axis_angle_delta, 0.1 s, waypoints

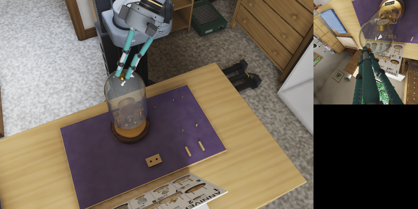R 491 -173 360, 31 -60 -74, -36 65 -67, 24. Base. Camera 1005 -293 975, -49 23 -84, 41 91 0

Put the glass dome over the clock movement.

position: 0.0 0.2 -5.8; rotation: 0.99 0.05 0.15 1.9; gripper: 0.0
base: 0.0 0.0 0.0
